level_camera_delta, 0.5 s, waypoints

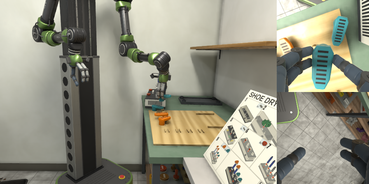R -299 158 1003, 29 93 -23, 72 -37 -59, 60, tips 0 -39 145, 12 38 146, -12 38 146. L 152 265 1172, -4 100 7, 41 -5 91, 29, tips 0 23 145, 12 -24 147, -12 -23 146. Base. Camera 396, 0 21 98, 100 -1 0

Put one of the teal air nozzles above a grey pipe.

R500500500500500500501t500500500i500500500m500500500 L521477541477438470485t500483494i500514495m500513496 B500500500
